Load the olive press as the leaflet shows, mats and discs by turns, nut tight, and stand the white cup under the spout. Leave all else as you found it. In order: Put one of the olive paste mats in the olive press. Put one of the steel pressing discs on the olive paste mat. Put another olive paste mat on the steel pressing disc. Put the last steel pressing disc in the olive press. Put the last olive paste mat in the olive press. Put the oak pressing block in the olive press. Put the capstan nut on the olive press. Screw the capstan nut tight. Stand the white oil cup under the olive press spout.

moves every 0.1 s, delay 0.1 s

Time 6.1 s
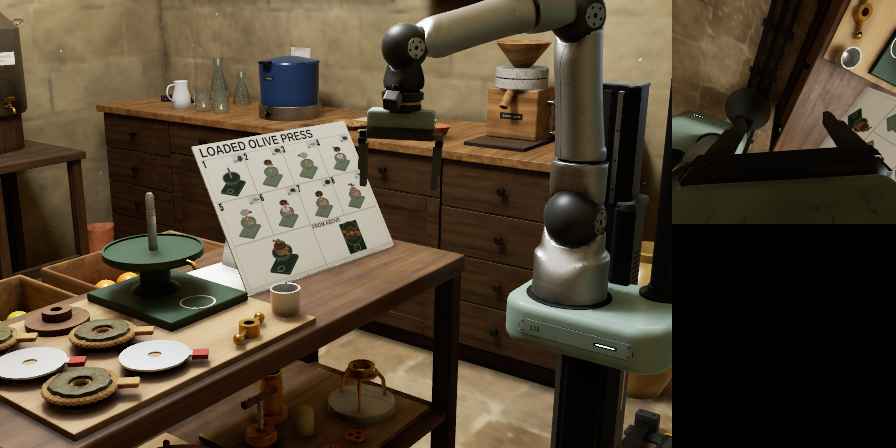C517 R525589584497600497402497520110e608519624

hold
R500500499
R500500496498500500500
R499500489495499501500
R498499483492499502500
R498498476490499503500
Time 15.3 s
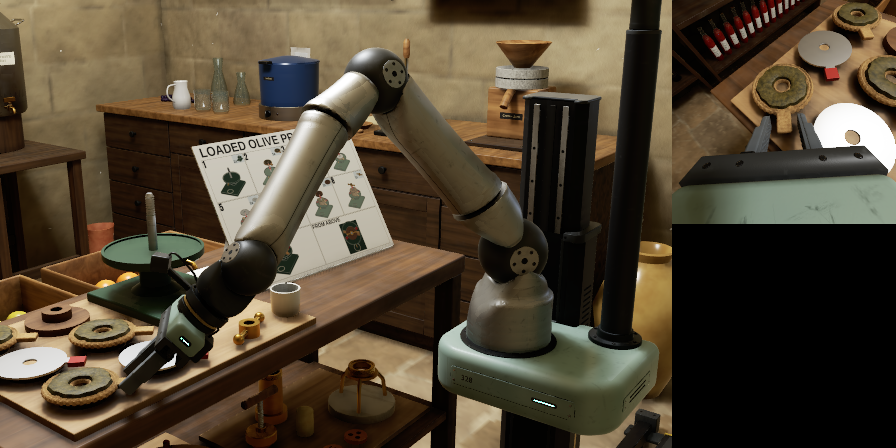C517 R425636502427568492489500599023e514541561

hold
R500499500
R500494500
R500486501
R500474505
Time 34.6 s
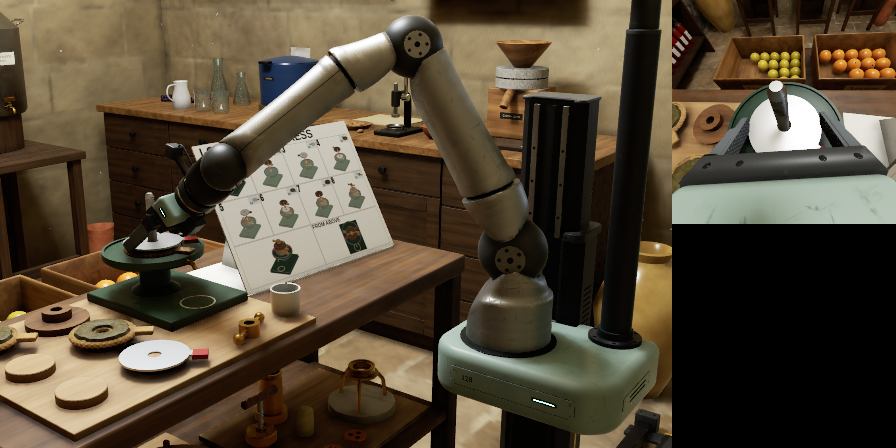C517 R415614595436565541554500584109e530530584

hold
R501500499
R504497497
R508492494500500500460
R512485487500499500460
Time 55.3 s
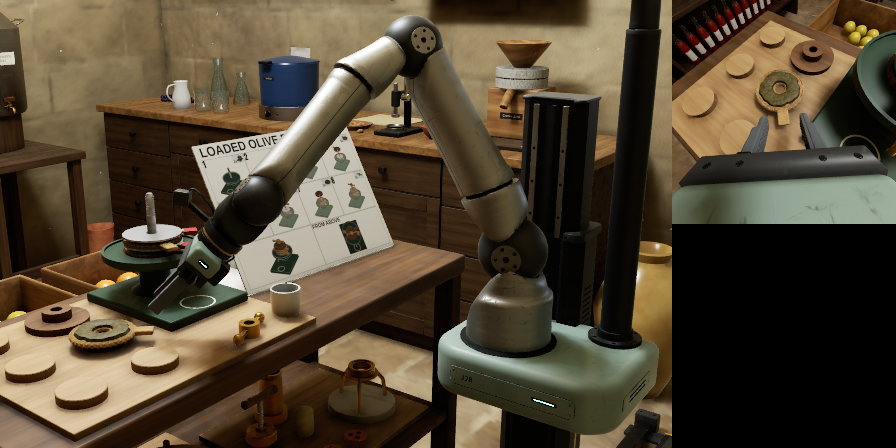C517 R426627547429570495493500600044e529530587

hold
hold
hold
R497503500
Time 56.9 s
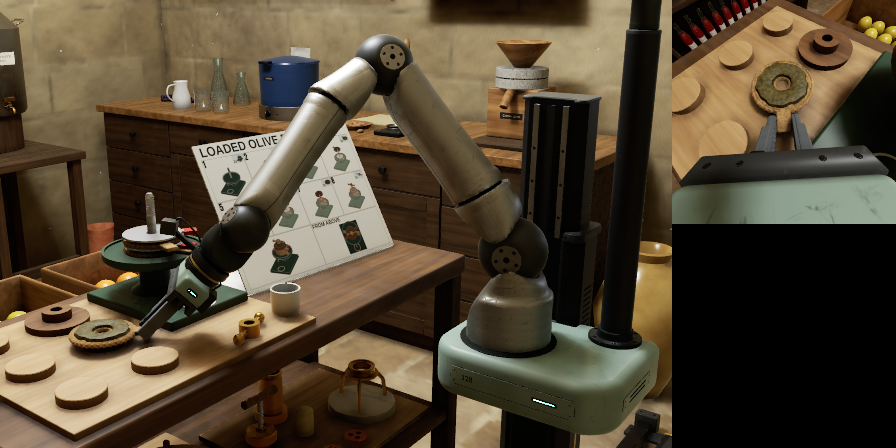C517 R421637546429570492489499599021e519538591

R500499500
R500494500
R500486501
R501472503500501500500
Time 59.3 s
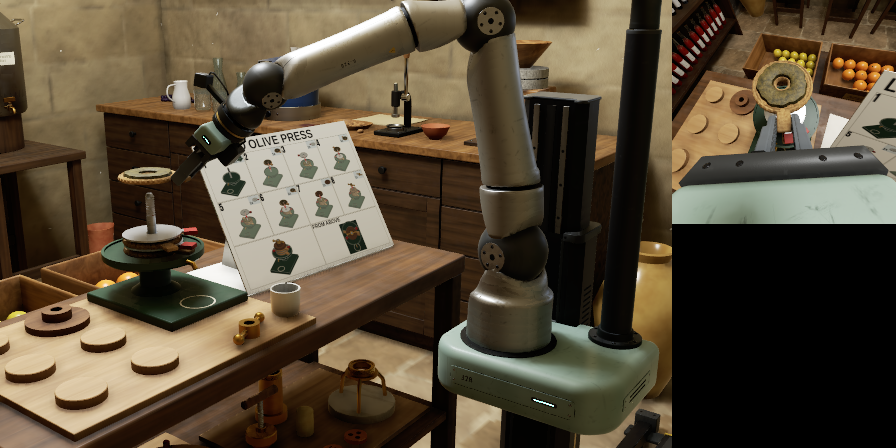C517 R431586589432570523533500594021e558520581

R499515499
R500515500
R501514500
R500519499
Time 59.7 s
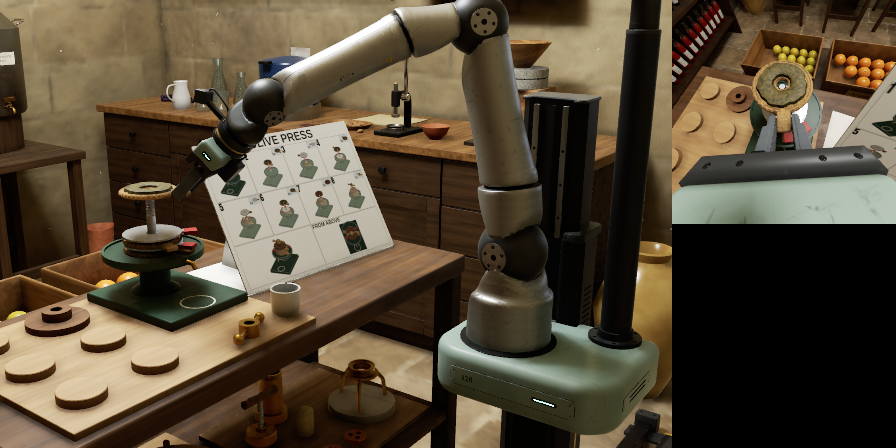C517 R431593589432570523533500594021e555521583

R500527500
R500530500e487504509
R500528500
R500521500
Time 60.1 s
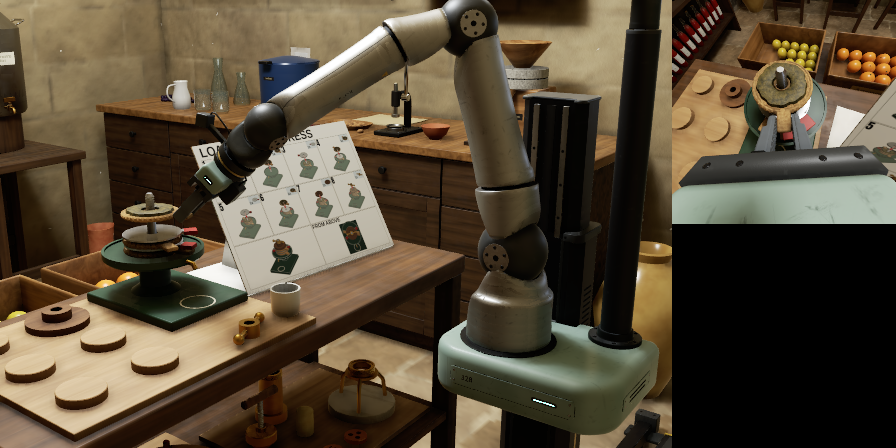C517 R431603589432570523533500595021e551522586

R500512499
R501505500
hold
R500500500
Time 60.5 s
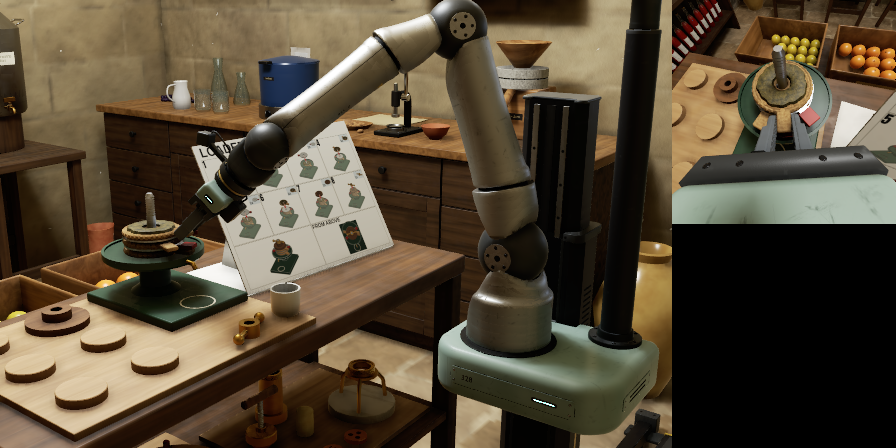C517 R431610589432570523533500595021e548523587

hold
R500500500500500500518
hold
hold
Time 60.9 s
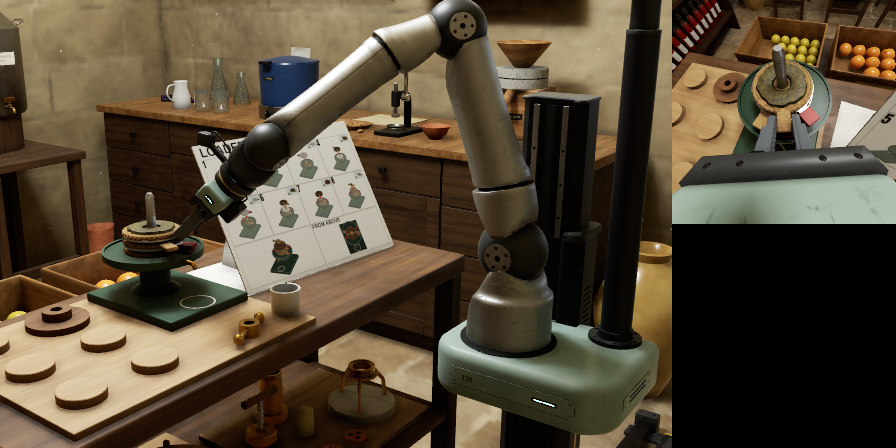C517 R431610589432570523533500595036e548523587

hold
hold
R504496499
R508491497500500500532
R510484491
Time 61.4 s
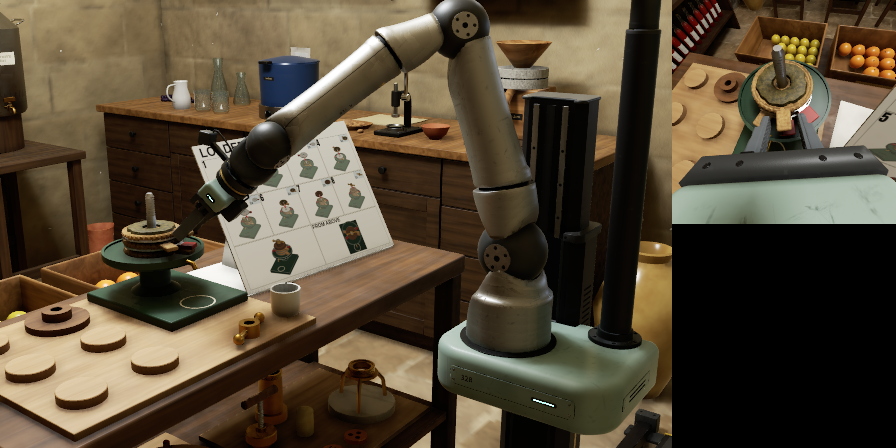C517 R432608589432570523533500594039e549523587

R507480484500501500500
R490485477501502501500
R469495472501503501500
R458503471500503501500
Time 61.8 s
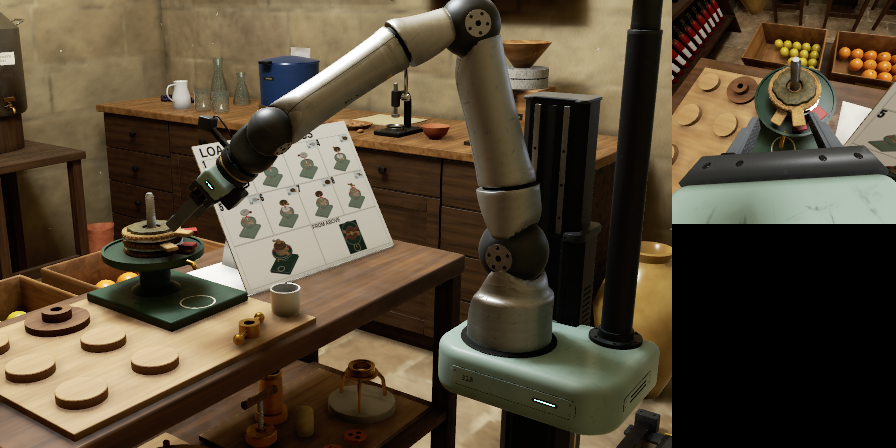C517 R430602581432569525535500594071e552521583

R458505471500503501500e449520512
R458508475501503501500e448524506
R457513479501503502500e450526500
R458518482500503502500
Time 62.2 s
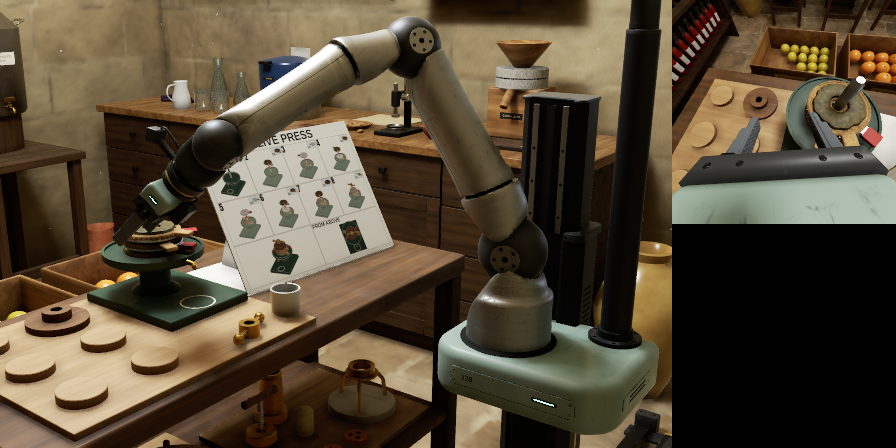C517 R411605569433568529539499592071e530530588

R458522485500503502500
R458526488501503502500
R461528490501503502500
R469530494501503502500
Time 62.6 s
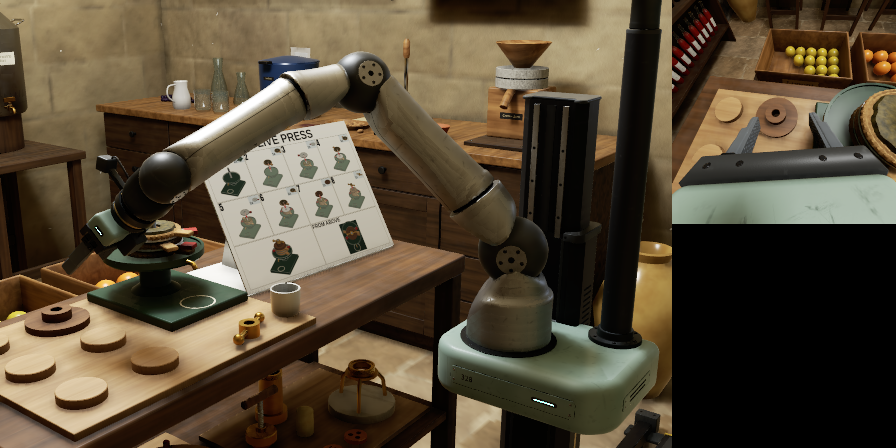C517 R393615563433567533544499590071e509544586

R478531497
R488524500500501501500
R495515501500501501500
R499507501
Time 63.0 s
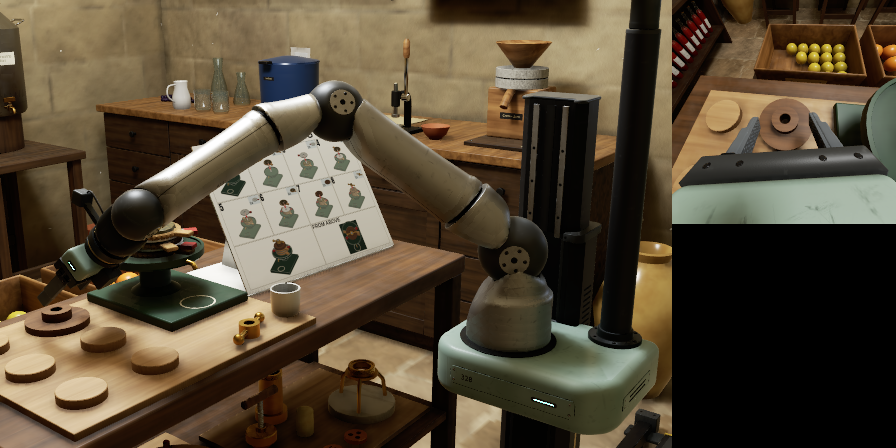C517 R384627562434566536547499588071e498555582

hold
hold
hold
R498503501
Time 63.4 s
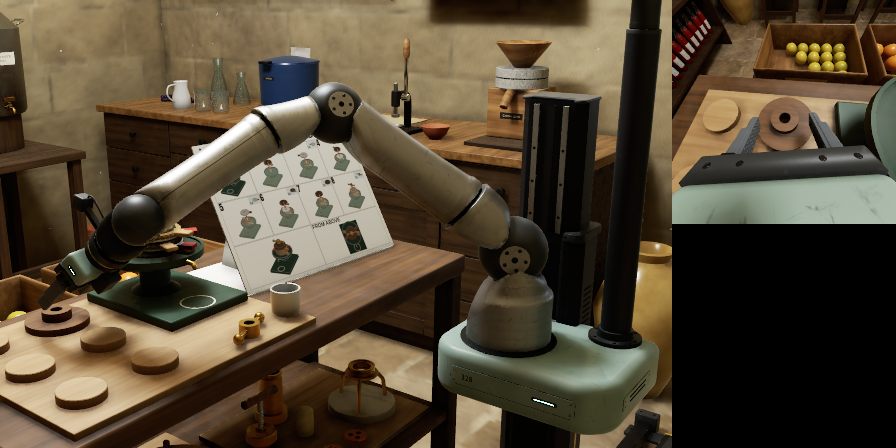C517 R384628563433565536547500588071e498556581

R495508502
R493513504
R492515505
R492514505
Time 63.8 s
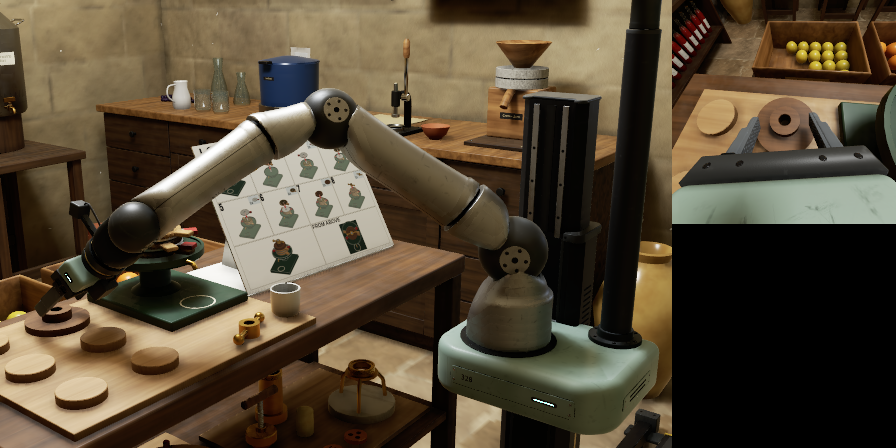C517 R382632564433565536547500588071e496558581

R494510503
R498505501
hold
hold
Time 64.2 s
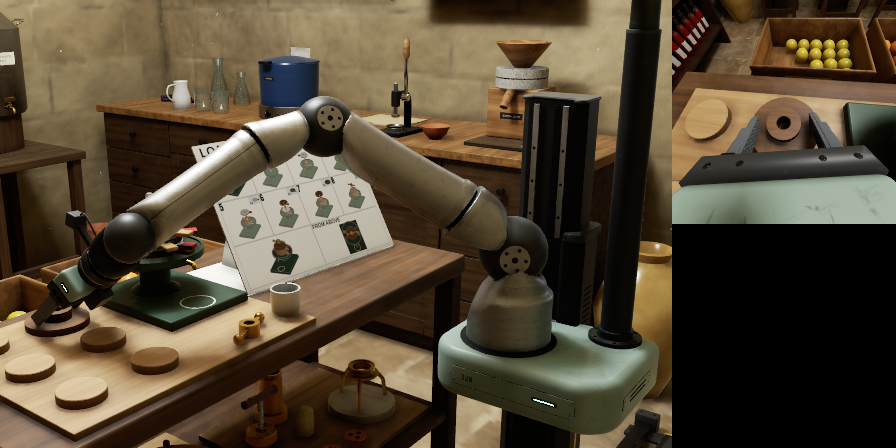C517 R380636565433565536547500588071e494562581

R500500500500500500460
R500500500500500500460
R500500500500500500460
R500500500500500500490
R500499500499500500490
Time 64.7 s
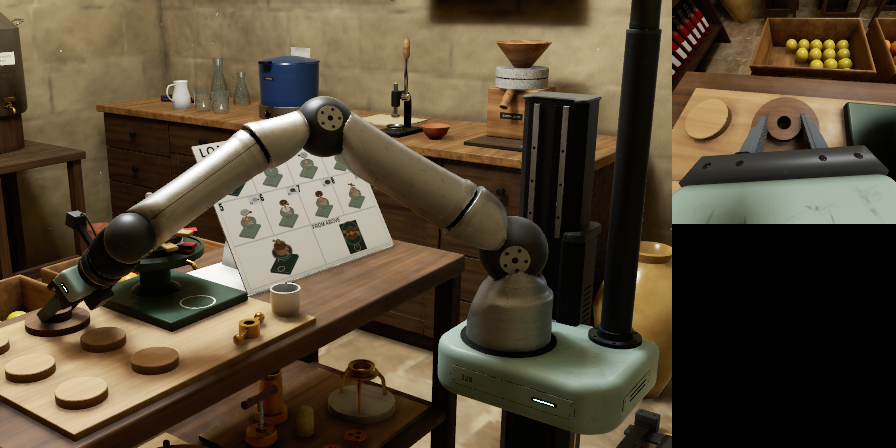C517 R380636565433565536547500588047e494562581

R500494500499500500490
R500486500
R500474500e506492504
R501464501e509488505
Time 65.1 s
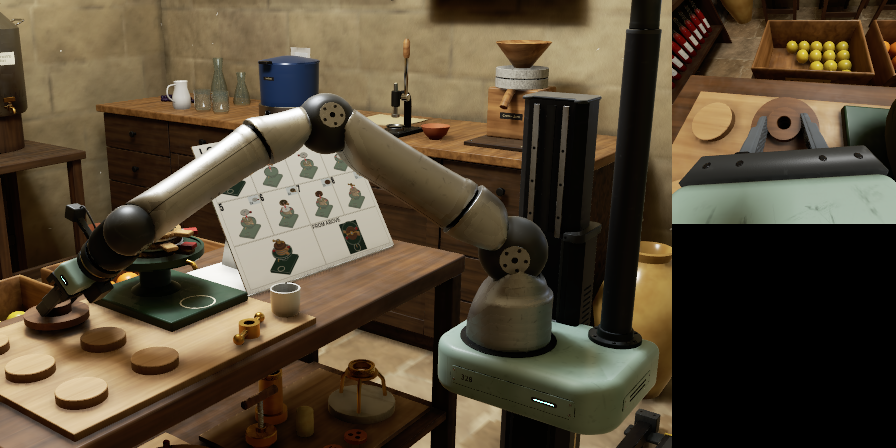C517 R380632565433566535547500588047e494560582

R505456505e514482506
R510453509e519478507
R516454514e524474510
R520456517e527473512
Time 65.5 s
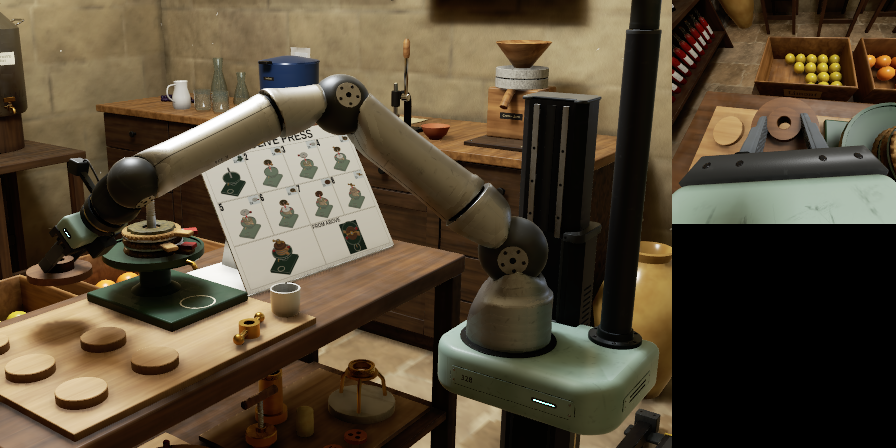C517 R383612568433566535547500588047e500553584

R521457519e528474512
R522458520e529476511
R523460520
R525462522
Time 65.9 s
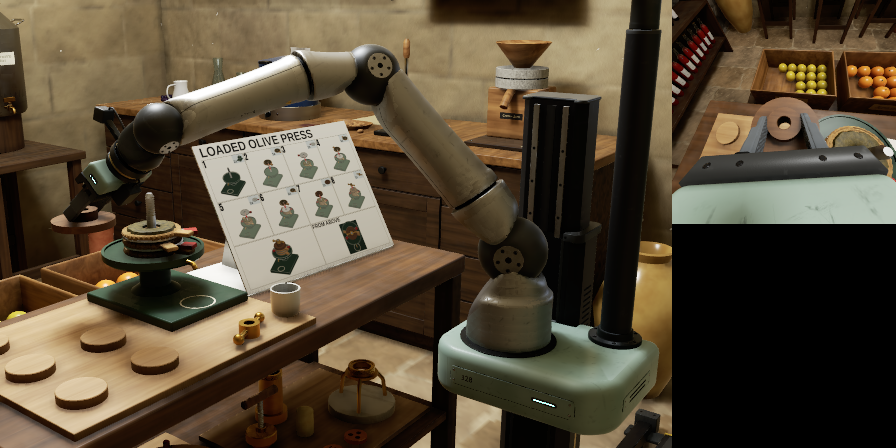C517 R393593576433565535547500588047e513541589

R529471526
R533481530
R533491529
R530497526
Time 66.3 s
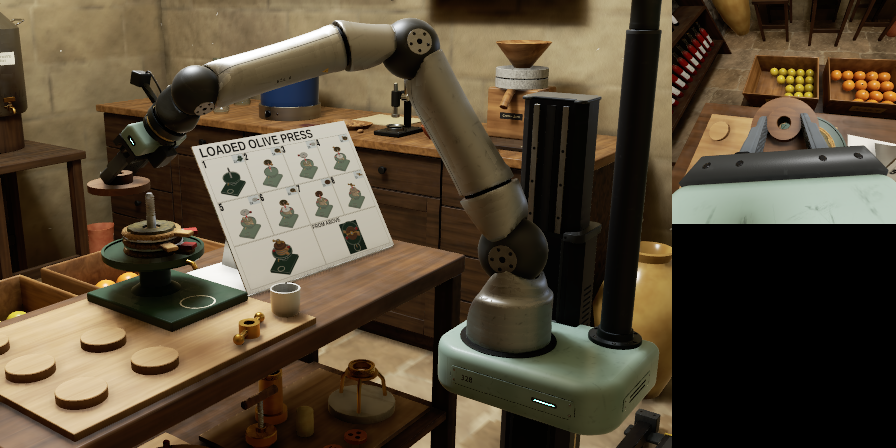C517 R407582588433565535547500588047e530531592

R521500519
R513501512
R506501505
hold
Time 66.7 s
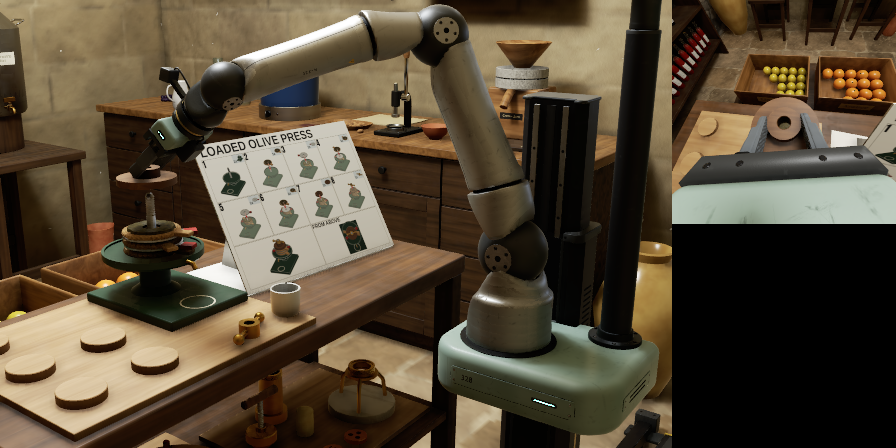C517 R415582595433565535547500588047e541526591

hold
hold
R500505500
R500510500
R500512501
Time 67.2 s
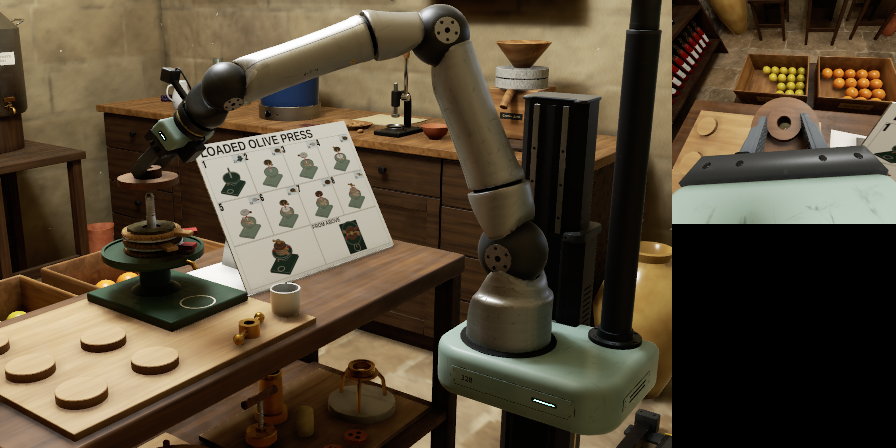C517 R416583595433566535547500588047e541526591

R500513501
R500516500
R500519500e494503504
R500524500e492504505
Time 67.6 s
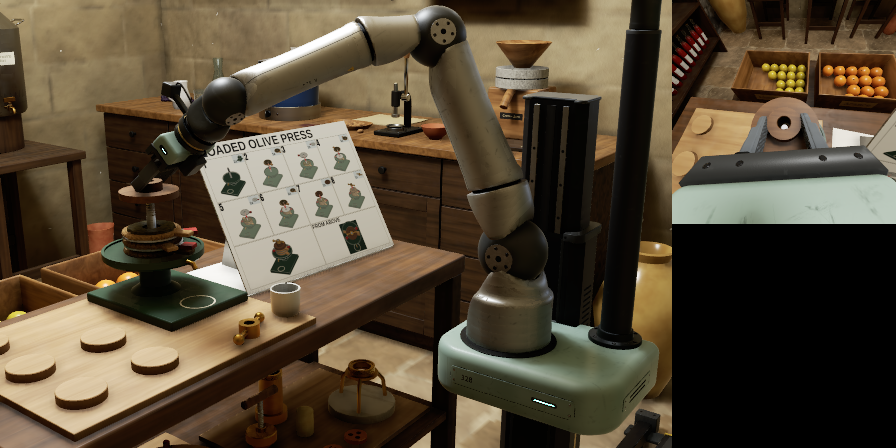C517 R415589595433566535547500588047e540526592

R500527501e491504503
R500522499e493503501
R500513499e495502501
R501506500
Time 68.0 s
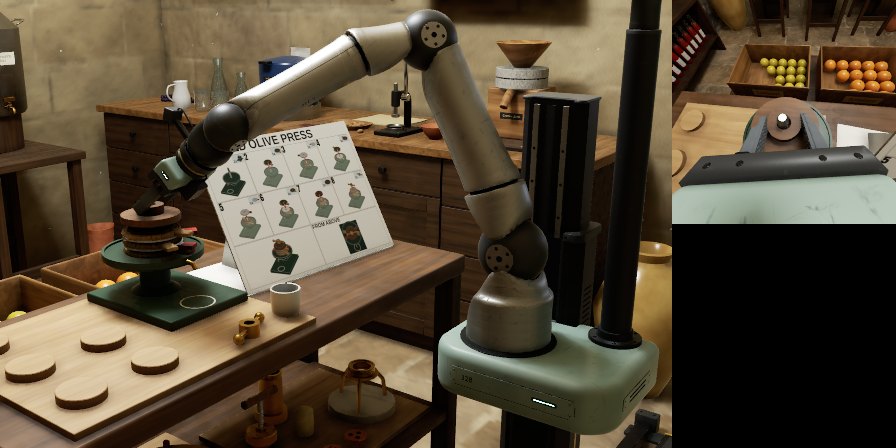C517 R415600595433565535547500588047e537528593

hold
hold
hold
R500500500500500500521
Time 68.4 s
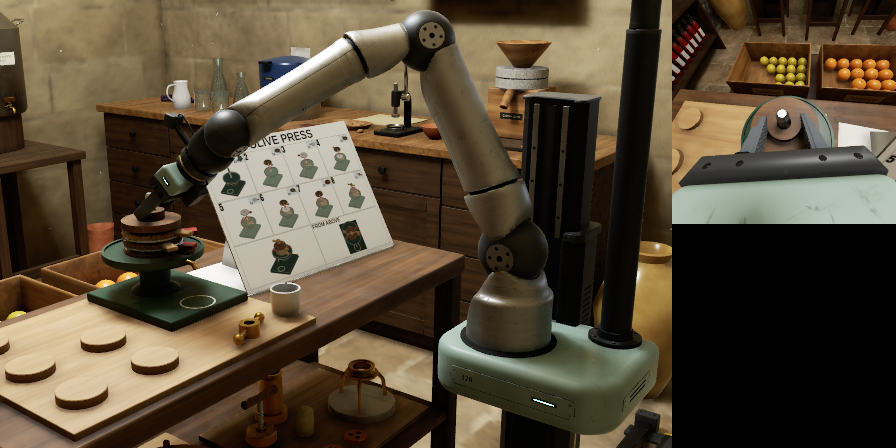C517 R415601595433566535547500588047e536528593

hold
hold
hold
R500499500
R504496498
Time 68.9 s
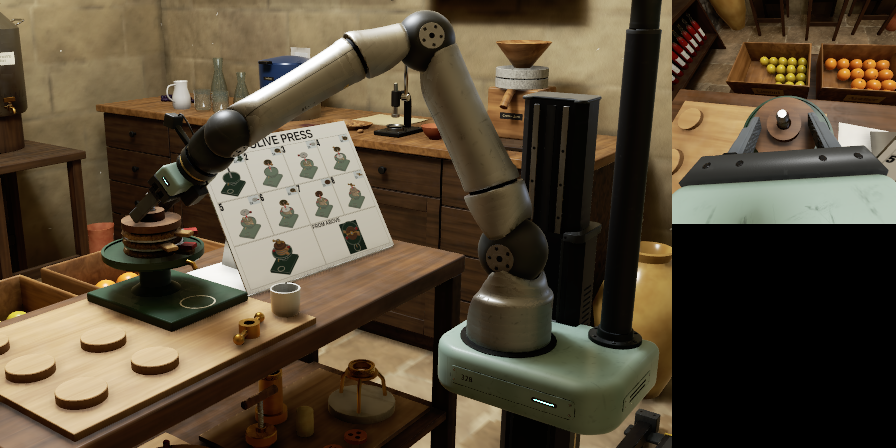C517 R415601595433566535547500588068e536528593

R510491495500500500491
R518487489500498499500
R525486483500494497500
R527495477500485493500
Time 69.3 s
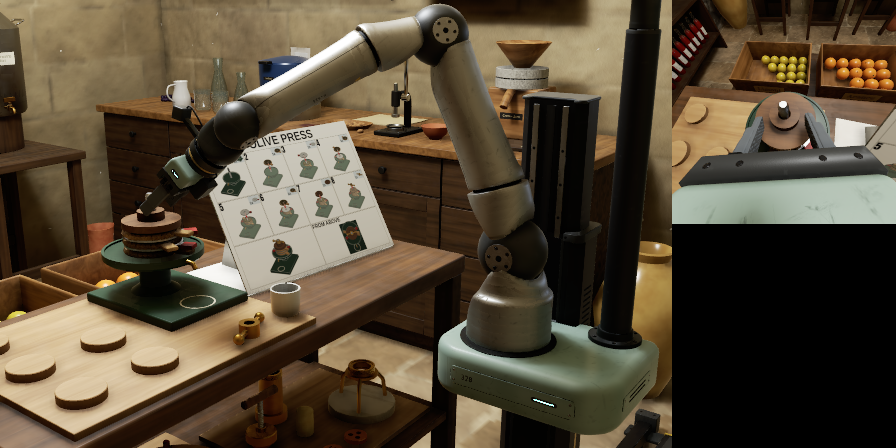C517 R421597591433566534545500589059e541526591

R525507474499477488500
R524514473498473486500e514499514
R524516471498472486500e507503527
R525517472498471486500e498510544
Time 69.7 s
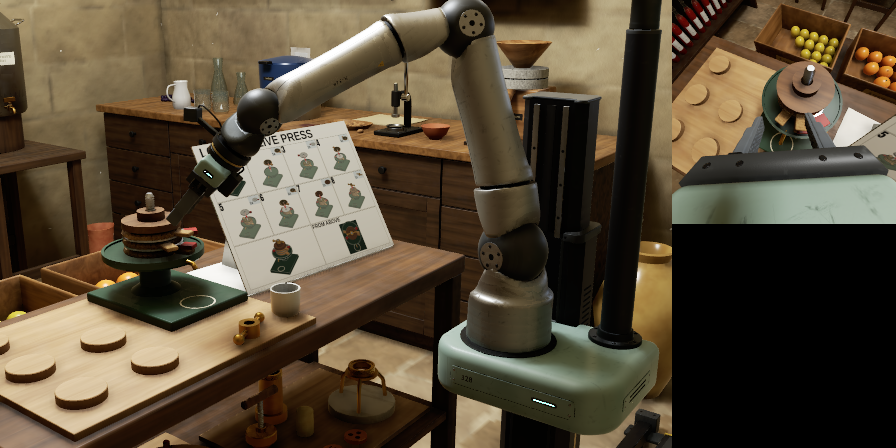C517 R432600580438578510512496599059e551522590

R525517472499471486500e489519559
R526517475502472486500e483525557
R525518476505472487500
R525520476507472488500
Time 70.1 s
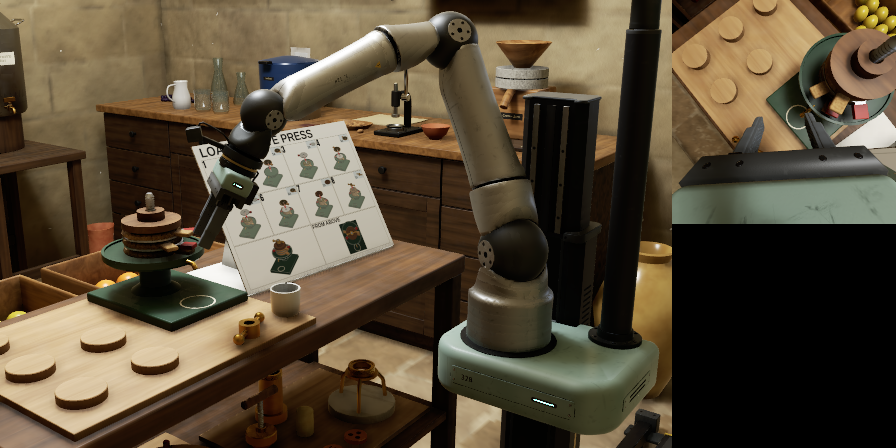C517 R443607568456589488469497595059e549529610

R524521478508472489500
R524522479508472489500
R524523480508472488500
R523523481509473489500
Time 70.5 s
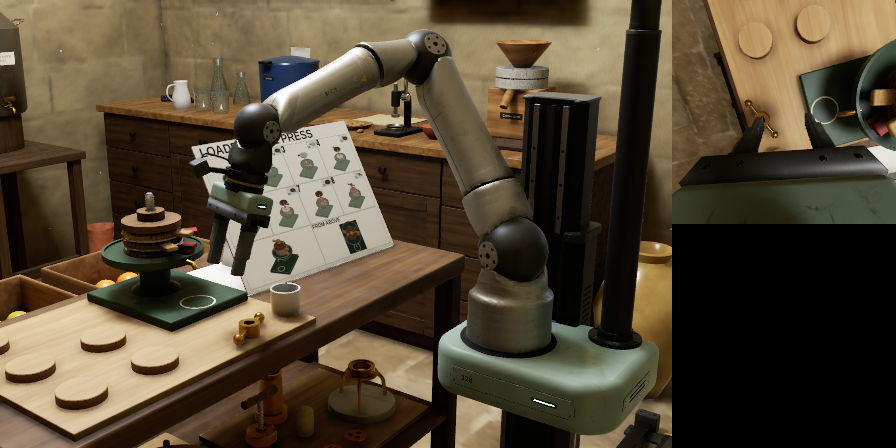C517 R454617558478596485431495573059e539537619

R521523483509473490500
R516524489509475491500
R509524495509478493500
R504518498507484496500
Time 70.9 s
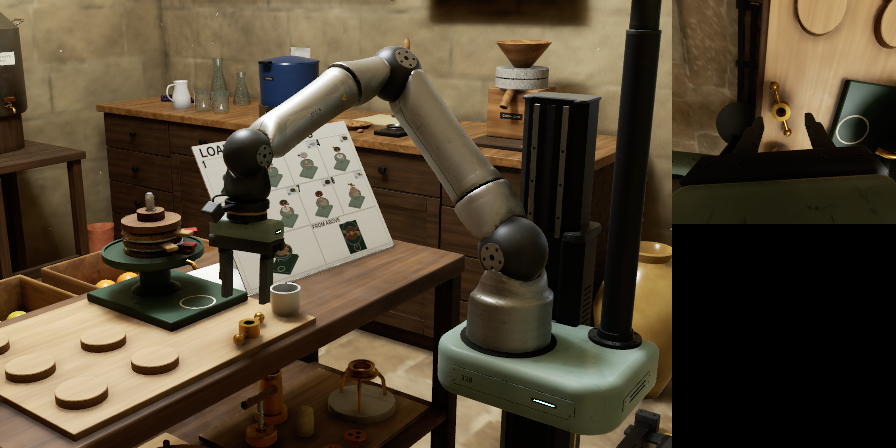C517 R462627552497600494408500540059e526544619

R502511499505490498500
R501505500
R500502500500499500500
hold
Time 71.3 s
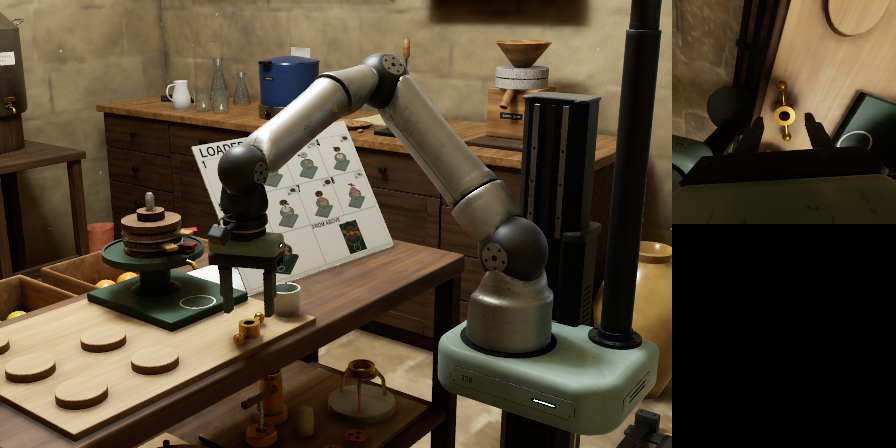C517 R463632551500600500404500527059e520547616

hold
R500503500
R500508500
R500514500
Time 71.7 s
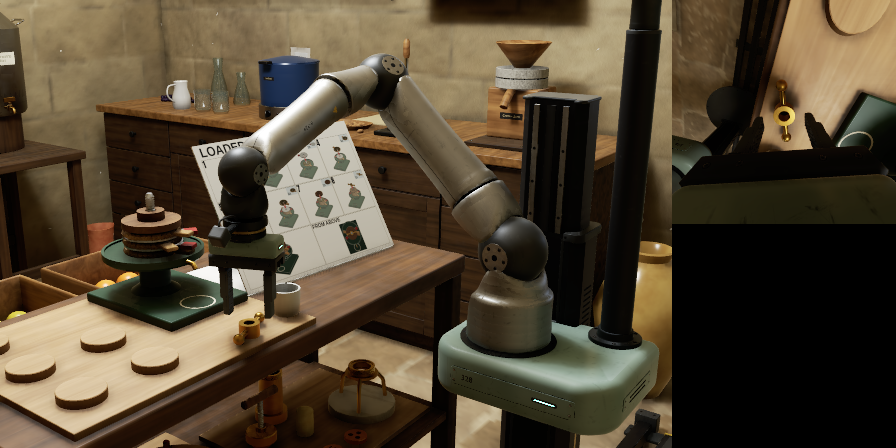C517 R463633551500600499404500527059e520547617

R500518500
R500516501
R500510500
R500505500
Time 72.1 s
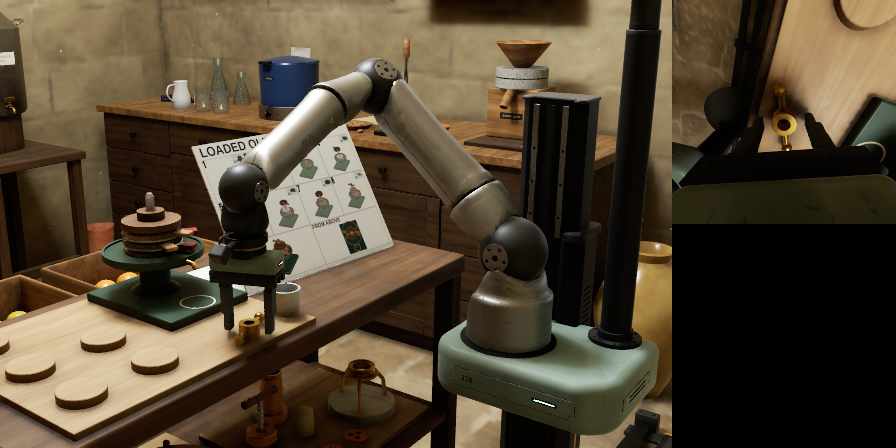C517 R463640552500600500404500527059e517549617

hold
hold
R500500500500500500460
R500500500500500500460
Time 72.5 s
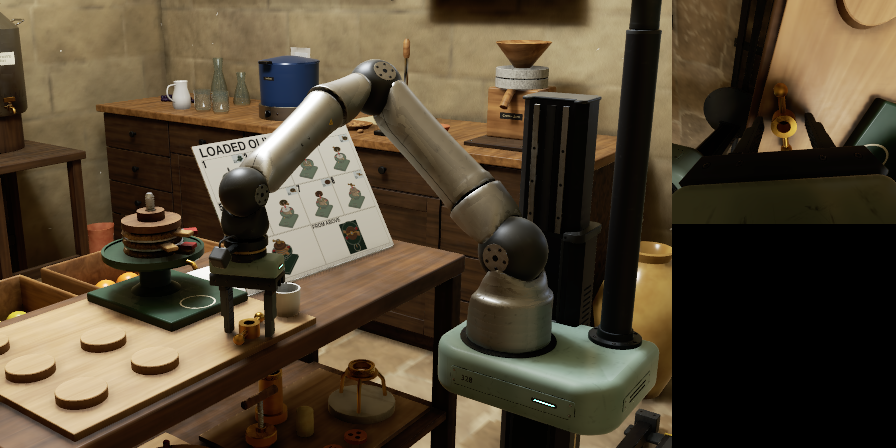C517 R463640551500600500404500527059e517550617

R500500500500500500460
R500500500500500500490
R500499500500500500490
R500494500500500500490
R500487500
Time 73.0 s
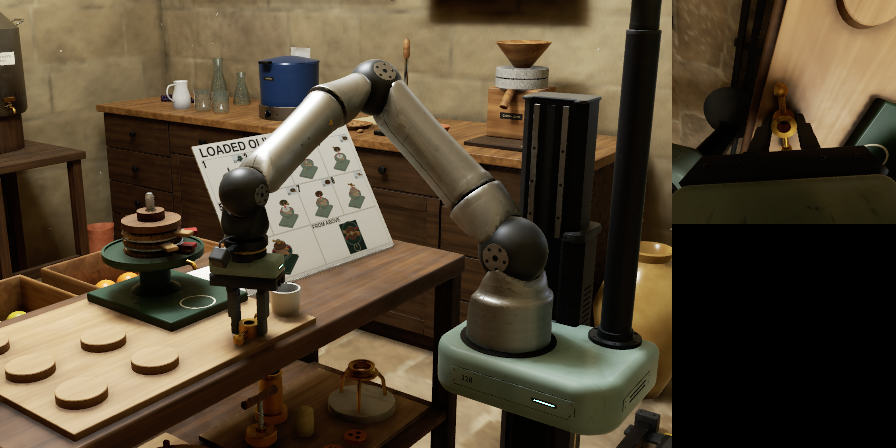C517 R463640551500600500404500527034e517550617

R500475500
R498464502
R492457507500501500500
R485456513500502500500
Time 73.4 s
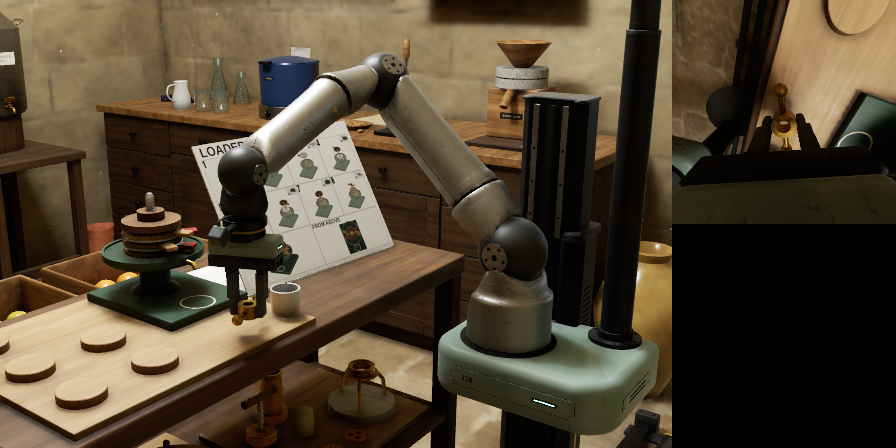C517 R462630552500600500404500527034e521546617

R479460519501502500500
R474465523501502500500
R471468525500503500500
R471468526500503500500
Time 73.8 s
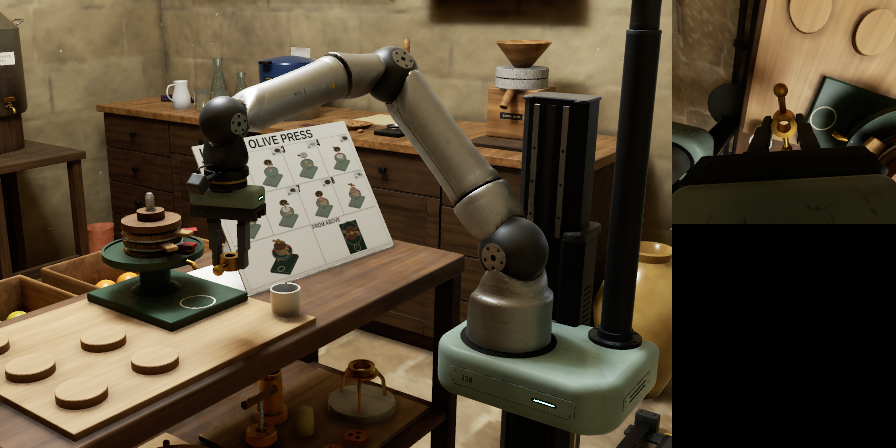C517 R454612560500600500405500530034e524544617

R471468526500503500500
R471468526
R470470527501502500500
R469473527501503500500
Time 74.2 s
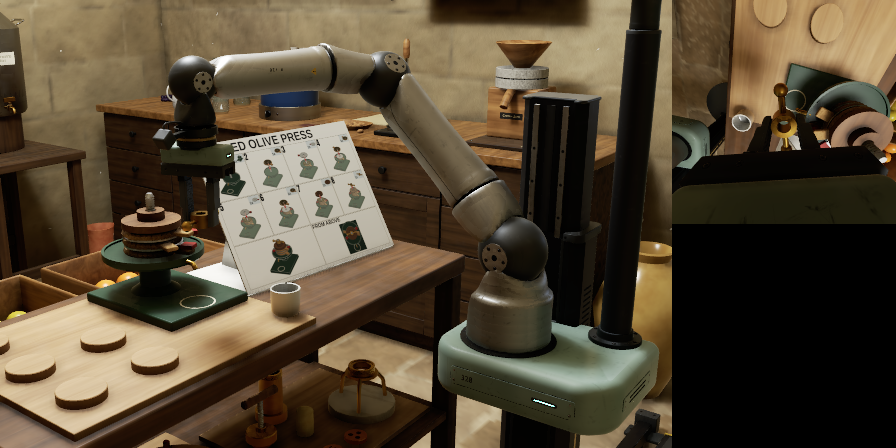C517 R441598572500600499406501534034e520546616

R466480529500503501500
R465487531500503501500
R466495530501503500500
R470500526501502500500
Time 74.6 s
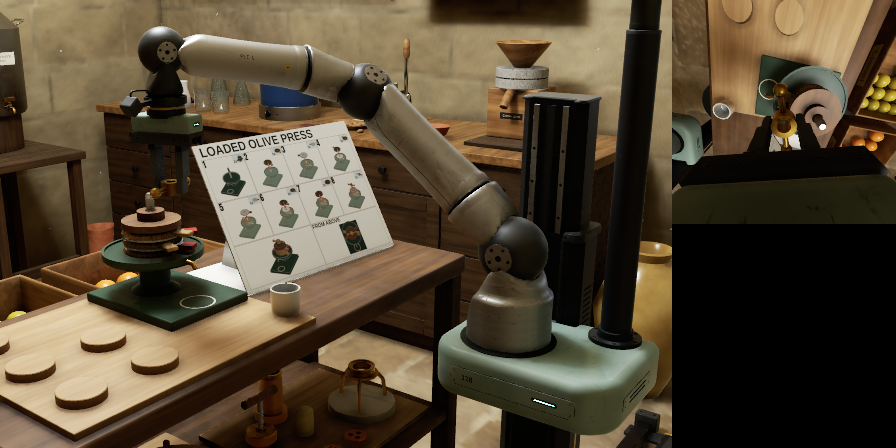C517 R427589585500600499408500538034e511552611

R479501518
R487500511500501501500
R494500505
hold
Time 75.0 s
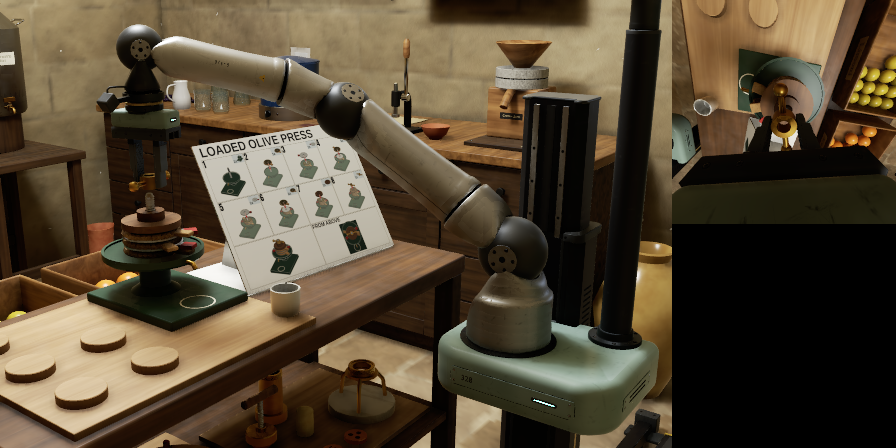C517 R417589594500600499408500540034e502559606

R500500500
hold
hold
R500503500
R500506500
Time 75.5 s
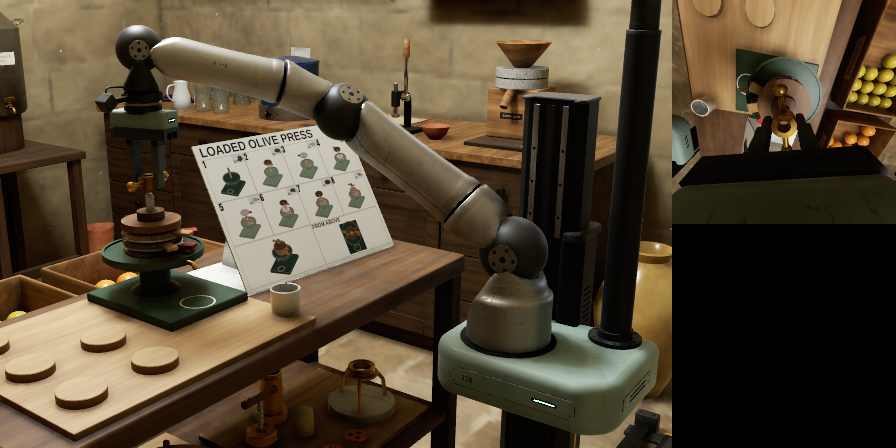C517 R417589594500600500409500541034e502559606

R500507500
R501507500
R500508500
R500508500
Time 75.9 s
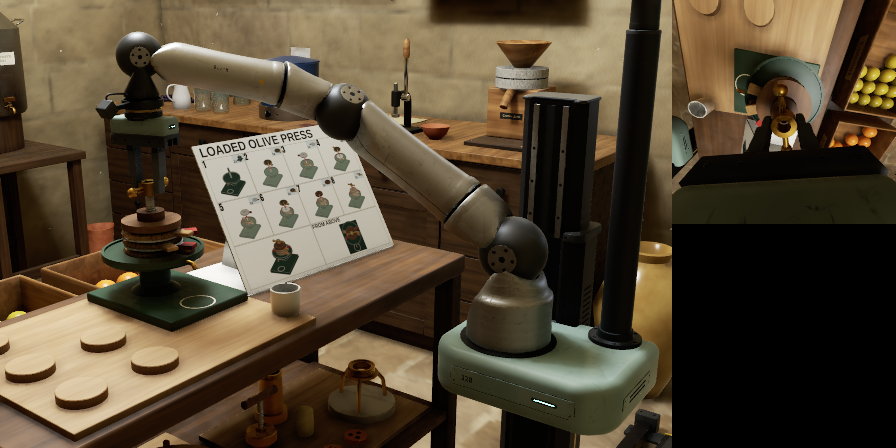C517 R417592594500600500409500541034e502559608

R500507500
R500505500500504500500
R500503499500522500500
R500502499500541500500
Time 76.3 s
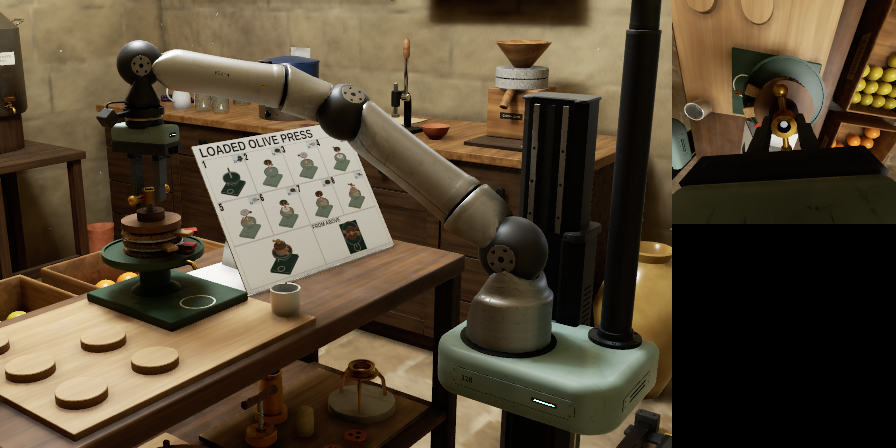C517 R417595594500600500410500543034e503560610

R500502499500549500500
R500502499500551500500
R500502500500552500500
R500502500500552500500
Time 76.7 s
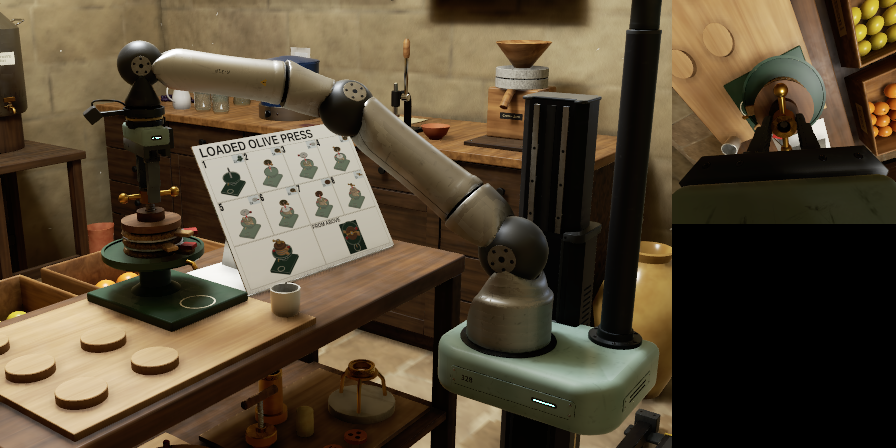C517 R417595594500600500458500591034e504557608

R500502499500551500500
R500502499500548500500
R500502500500530500500
R500502500500510500500
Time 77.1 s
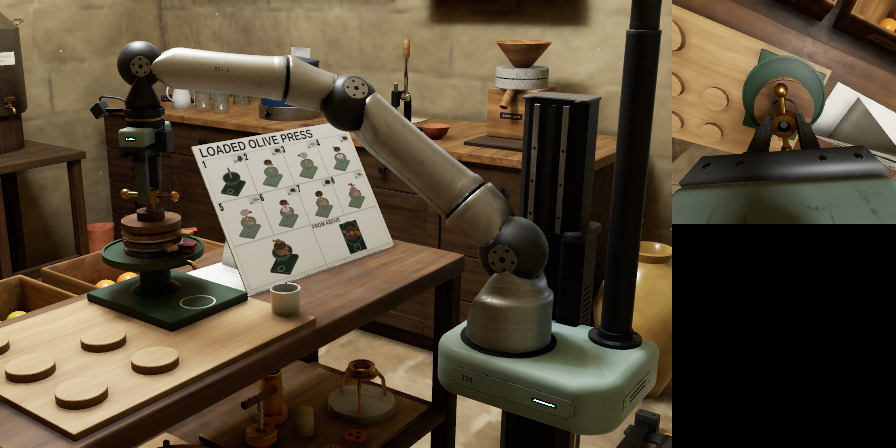C517 R417595594500600500532500595034e505555606

hold
hold
R500502500500500500540
R500502500500500500540
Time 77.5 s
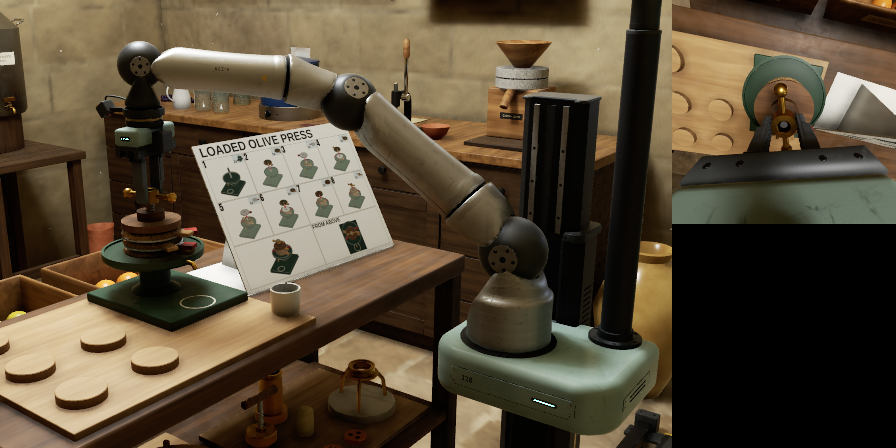C517 R417595594500600500541500591034e505555605

R500502500500500500540
R500500500500500500540
R500500500500500500535
R500500500
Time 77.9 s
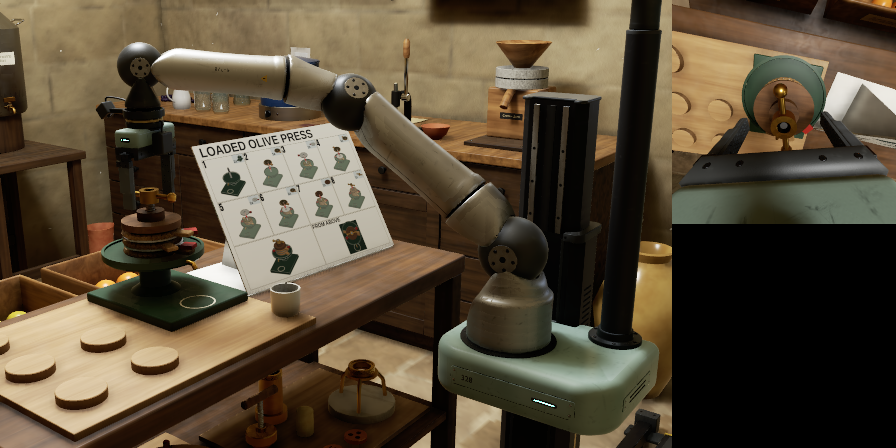C517 R417596594500600500541500591110e505555605

R505499493500498500500
R513499480500494500500e509490503
R517499469500490500500e511489502
R516500462500486499500
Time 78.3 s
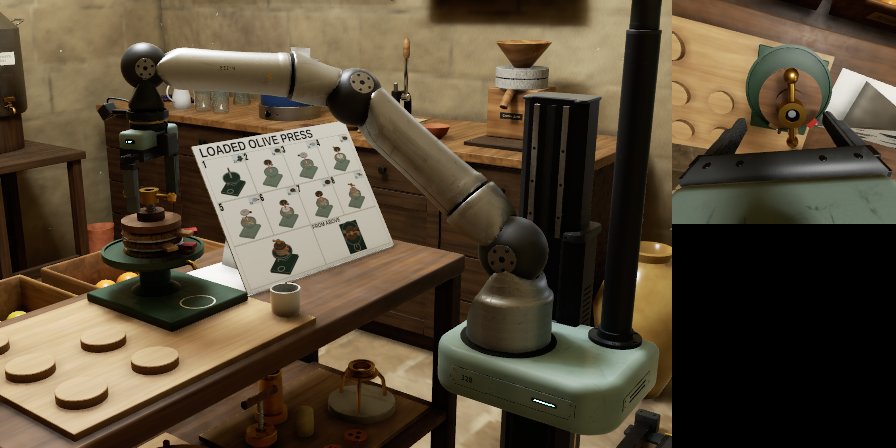C517 R420596588500600500535500594110e507553606

R509500460500483499500
R498500462500482500500
R487501471500482500500
R477501483500482500500
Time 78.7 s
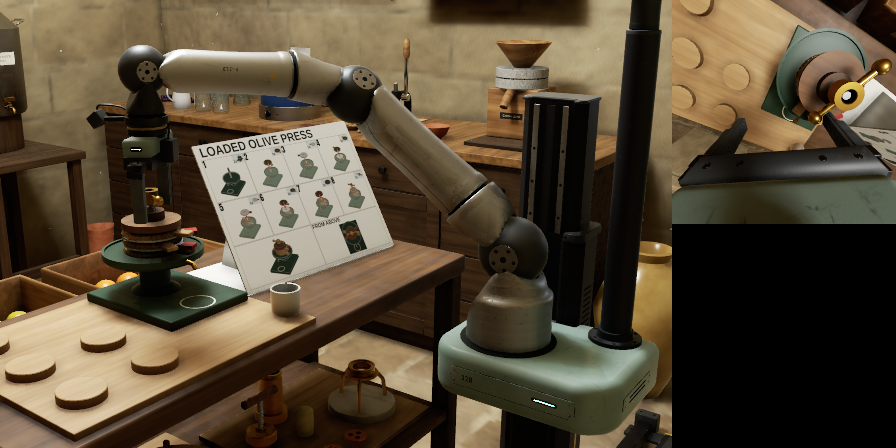C517 R422596572500600500510500600110e507551602

R474501497499482500500
R476501509499482500500
R483501526500483500500
R493501533500482501500
